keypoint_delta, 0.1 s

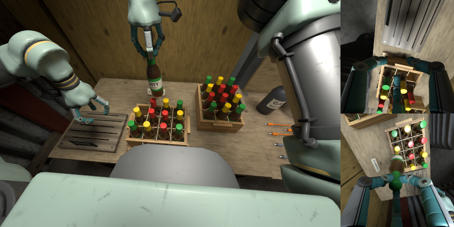R -68 207 392, 0 100 0, -76 0 -65, 19, tips 0 -18 144, 10 7 143, -20 9 145. L -300 379 266, 0 100 0, -65 0 76, 50, tips 0 33 146, 28 -16 146, -28 -17 147. Base. Camera 627, 0 82 57, 100 0 0

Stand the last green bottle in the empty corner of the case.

R434518490489500492512500511t499521487i478494486m533477472 L500500500497500503503500496t500501500i499500500m499500500 B500500500
